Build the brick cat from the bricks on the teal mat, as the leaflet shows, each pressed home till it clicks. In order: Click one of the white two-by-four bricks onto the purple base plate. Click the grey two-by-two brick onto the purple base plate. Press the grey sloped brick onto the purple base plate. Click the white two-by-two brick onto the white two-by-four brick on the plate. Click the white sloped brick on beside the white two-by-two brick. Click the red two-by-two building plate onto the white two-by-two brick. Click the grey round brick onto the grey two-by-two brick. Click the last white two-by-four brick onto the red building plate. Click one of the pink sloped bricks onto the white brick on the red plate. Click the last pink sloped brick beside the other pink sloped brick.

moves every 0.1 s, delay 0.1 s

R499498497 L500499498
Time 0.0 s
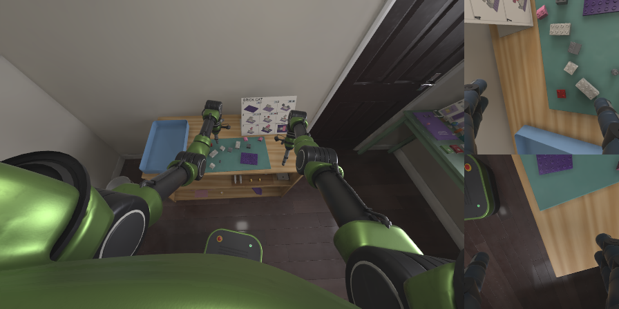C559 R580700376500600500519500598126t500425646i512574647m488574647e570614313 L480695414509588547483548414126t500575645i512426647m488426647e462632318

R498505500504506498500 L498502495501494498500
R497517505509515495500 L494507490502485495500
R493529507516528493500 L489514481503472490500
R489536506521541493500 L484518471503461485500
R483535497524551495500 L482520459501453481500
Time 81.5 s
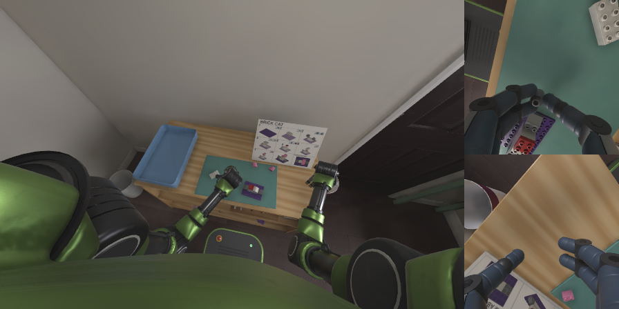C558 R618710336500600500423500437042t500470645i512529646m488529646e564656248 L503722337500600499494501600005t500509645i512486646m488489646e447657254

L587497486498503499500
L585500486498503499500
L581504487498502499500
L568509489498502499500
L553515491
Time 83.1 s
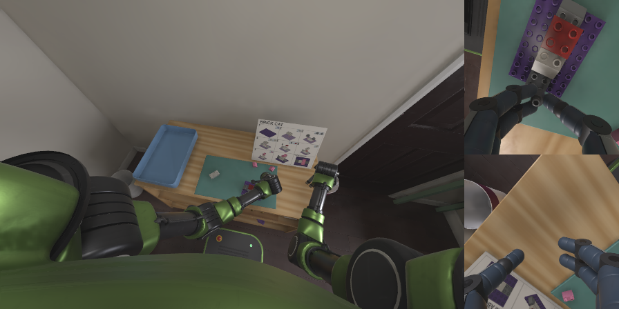C558 R617710336500600500423500437042t500470645i512529646m488529646e564656248 L548730331500600494499506600005t500510645i512486646m488489646e476651273

L499503500
L499504500500500500500
L499504499
L499504499
L499504499
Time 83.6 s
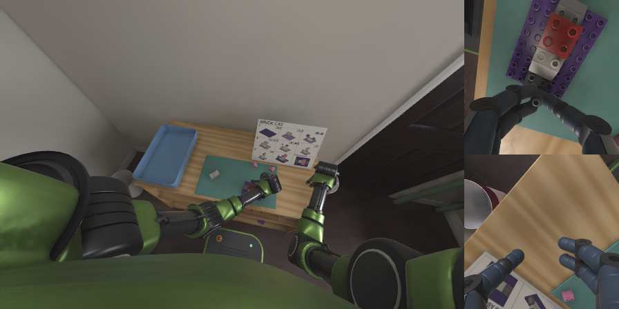C558 R617710336500600500423500437042t500470645i512529646m488529646e564656248 L548732331500600493499507600005t500510645i512486646m488489646e478651274

L499505499
L498506499
L498506499
L498506499
L498507498
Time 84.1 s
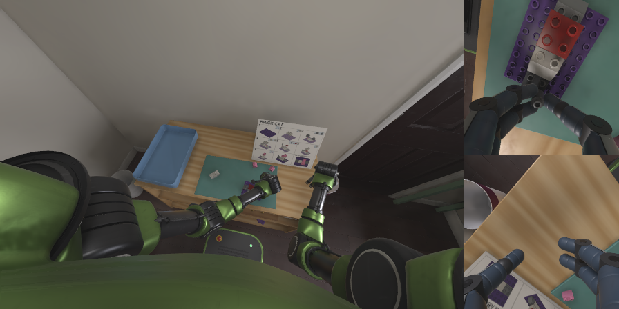C558 R617711336500600500423500437042t500470645i512529646m488529646e564656248 L549733331500600493499507600005t500510645i512487646m488489646e478651274

hold
hold
Lt500495498m500501500
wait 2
L498501499
L499499499
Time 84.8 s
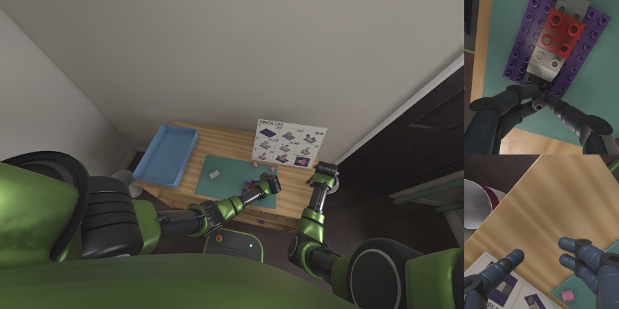C558 R617710336500600500423500437042t500470645i512529646m488529646e564656248 L549734331500600493499507600005t500510645i512488645m488489645e478650275

L499496499
L499494499501500500500
L499493498505500497500
L498493497509500495500
L496495495513500492500
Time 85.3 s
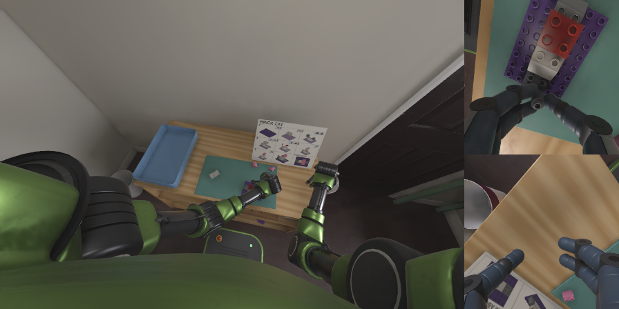C558 R617710336500600500423500437042t500470645i512529646m488529646e564656248 L549732331501600494499506600005t500510645i512487646m488489646e477651273

L496496495513500492500
L496498496510500494500
hold
hold
hold
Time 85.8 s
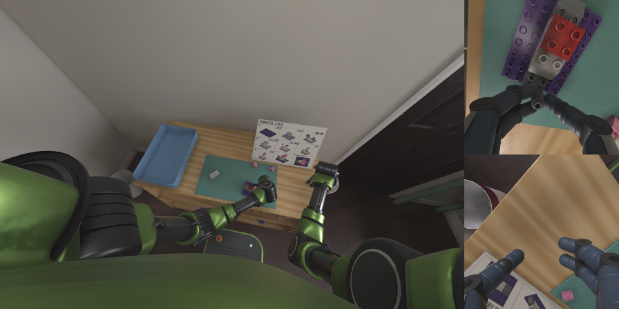C558 R617710336500600500423500437042t500470645i512529646m488529646e564656248 L548731330509599509499491600005t500510645i512487646m488489646e470654268

hold
hold
L500501500498500502500
L500503501495500504500
L500504501
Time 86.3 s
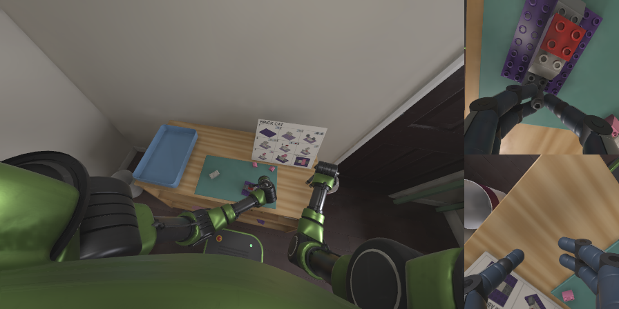C558 R617710336500600500423500437042t500470645i512529646m488529646e564656248 L548731330509599509499491600005t500510645i512487646m488489646e470654268

L500504500
L499503500
L499502499
L499502499
L499502499
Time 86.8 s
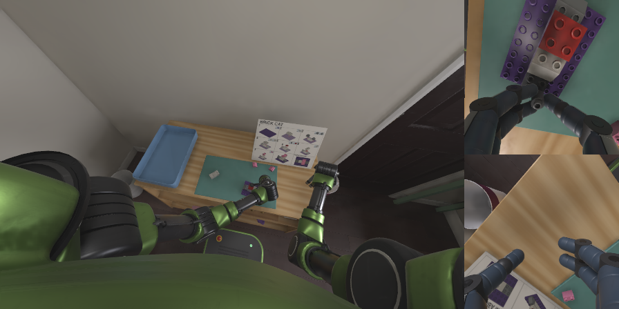C558 R617710336500600500423500437042t500470645i512529646m488529646e564656248 L548733330506600505499495600005t500510645i512487646m488489646e473653270

hold
hold
hold
L499501500499500501500
L499502500498500503500
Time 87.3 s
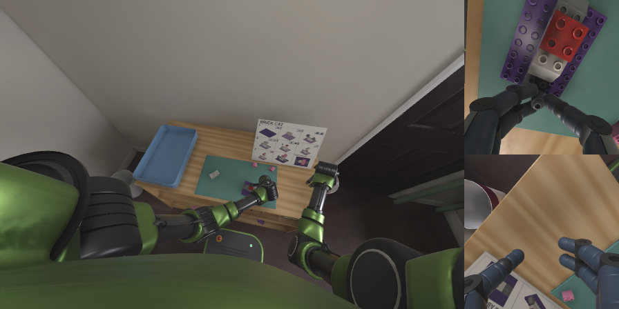C558 R617710336500600500423500437042t500470645i512529646m488529646e564656248 L548734331506600505499495600005t500510645i512487646m488489646e473653270

L500503500497500504500
L500504500497500504500
L500504500497500504500
L499505500498500504500
hold
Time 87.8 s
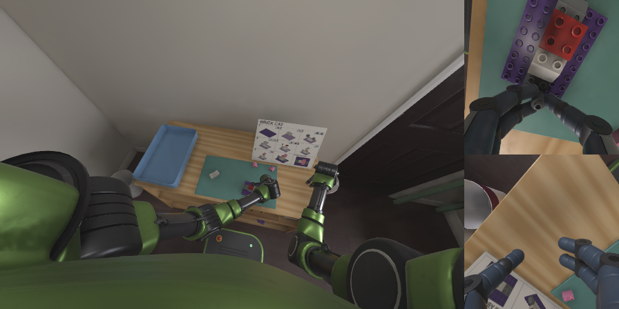C558 R617710336500600500423500437042t500470645i512529646m488529646e564656248 L549734331501600501500499600005t500510645i512488645m488489646e476652272

L499504499499500501500
hold
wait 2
L499501499
L499500499t500497499i500503499
L499499500t500499500i500501500m500501500
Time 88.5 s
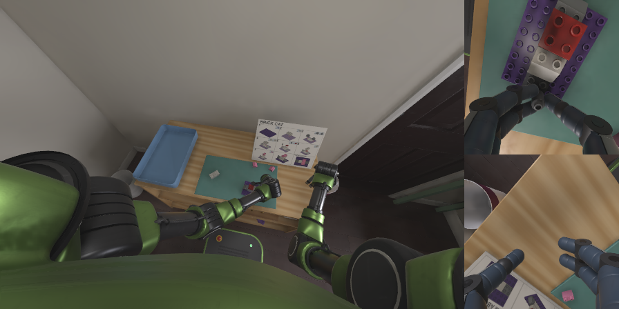C558 R617710336500600500423500437042t500470645i512529646m488529646e564656248 L549734331499600500500500600005t500510645i512488645m488489646e478651273

L499498500500500501500t500501500i500499500m500499500
L500496500497500505500t500502500i500498500m500498500
L501494500494499509500t500503500i500497500m500496500
L502494501494499508500t500504500i500496500m500496500
Lm500497500
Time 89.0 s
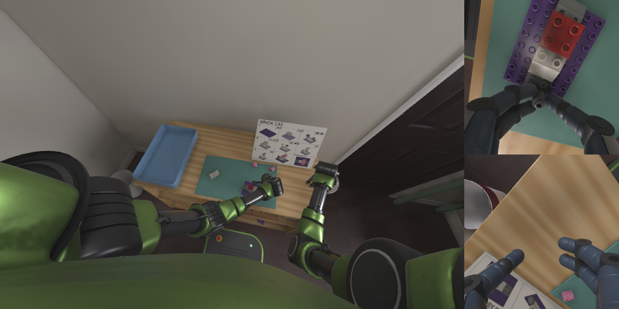C558 R617710336500600500423500437042t500470645i512529646m488529646e564656248 L549733331493600496499504600011t500513645i512485645m488486646e480650274

Lm500499500
Lt500503500m500499500
Lt500503500i500501501m500499500
Li500500501
Lt500495500i500503501m500504501
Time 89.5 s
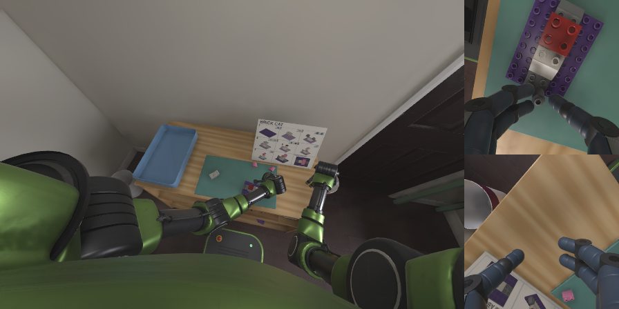C558 R617710336500600500423500437042t500470645i512529646m488529646e564656248 L549733331490599493499507600018t500518645i512483646m488484646e483648276

Lt500495500i500504500
Lt500495500i500505500
Lt500495500i500505500m500506500
Lt500495500i500499500m500506500
Lt500500499m500506500
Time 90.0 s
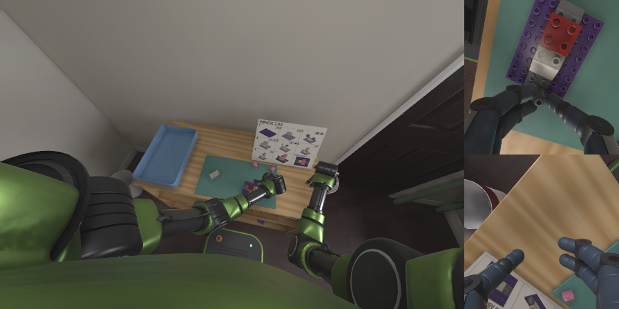C558 R617710336500600500423500437042t500470645i512529646m488529646e564656248 L549733331490599493499506600007t500512646i512486647m488489648e483648276

Lt500497498i500504498m500503498
Lt500495497i500506498m500504497
L498500499501500499500t500496499i500504499m500502498
L498501499501500497500
L498502498503500495500t500496499
L497502498505500494500t500495498i500504499m500503499
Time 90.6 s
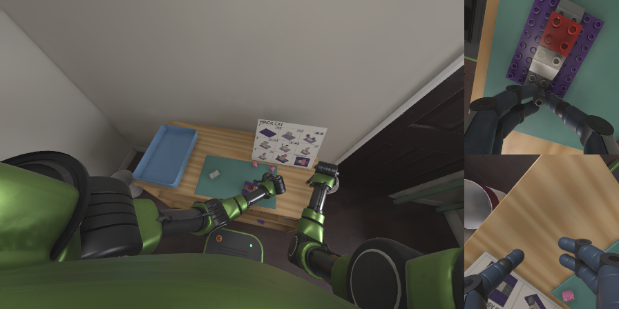C558 R617710336500600500423500437042t500470645i512529646m488529646e564656248 L549733331492600494499506600006t500512645i512487646m488490647e483649276

L496503497507500492500
L496503496507500492500t500495498i500505499
L496504497506500493500t500495498m500504498
L498503497504500495500i500506498
L498502498t500494498
